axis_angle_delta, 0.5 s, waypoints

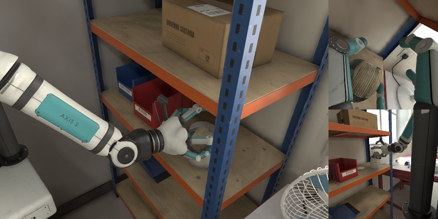R 349 607 490, 23 96 -12, 91 -26 -31, 103, tips 0 -60 147, 57 -19 147, 36 49 147, -41 42 146, -67 -27 146. Camera 685 142 947, -60 55 -57, 67 74 1

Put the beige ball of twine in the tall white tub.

position: 0.0 0.0 0.1; gripper: 9.6; thumb: 0.0 -0.3 0.0; index: 0.3 -0.1 0.0; middle: 0.2 0.3 0.0; ring: 0.8 -1.5 -0.2; little: 0.8 2.9 -0.3
